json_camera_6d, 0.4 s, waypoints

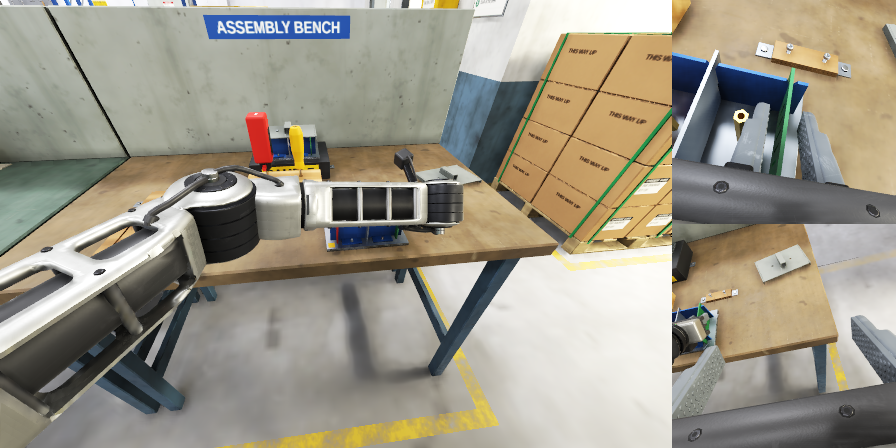R 414 -82 228, -10 -10 99, 99 -8 10, 110. L 127 -39 555, -10 -5 99, 99 -7 9, 26. Base. Camera 372, 0 -78 -63
{"right": {"position": [0.414, -0.082, 0.228], "rotation": [-0.066, -0.992, -0.106, 0.992, -0.077, 0.097], "gripper": 0.110}, "left": {"position": [0.127, -0.039, 0.555], "rotation": [-0.069, -0.996, -0.056, 0.993, -0.074, 0.092], "gripper": 0.026}, "base": [0.000, 0.000, 0.000]}

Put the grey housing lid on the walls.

{"right": {"position": [0.414, -0.083, 0.228], "rotation": [-0.066, -0.992, -0.106, 0.992, -0.077, 0.097], "gripper": 0.110}, "left": {"position": [0.127, -0.044, 0.550], "rotation": [-0.069, -0.996, -0.059, 0.993, -0.074, 0.092], "gripper": 0.027}, "base": [0.000, 0.000, 0.000]}
